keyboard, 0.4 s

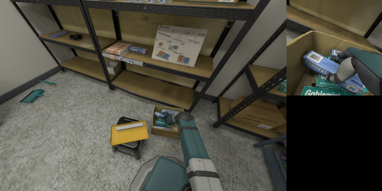R 227 1010 559, -30 93 21, 48 -4 87, 35, tips 16 21 124, 21 71 126, 4 71 126. Base. Head 35 49. Camera 1129, 0 75 66, 100 0 0

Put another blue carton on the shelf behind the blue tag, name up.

> d9 s3 k3 q7 l7 x15
